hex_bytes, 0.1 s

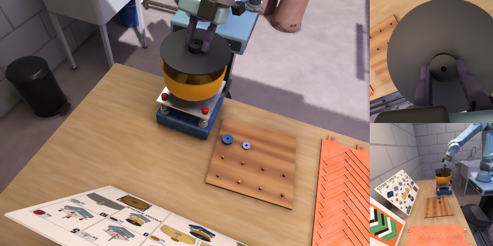R 52 345 461, -23 91 -34, -83 0 56, 33. Base. Camera 605, 2 82 58, 100 -3 0

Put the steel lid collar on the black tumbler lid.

7DA800859800800800FCB800800800
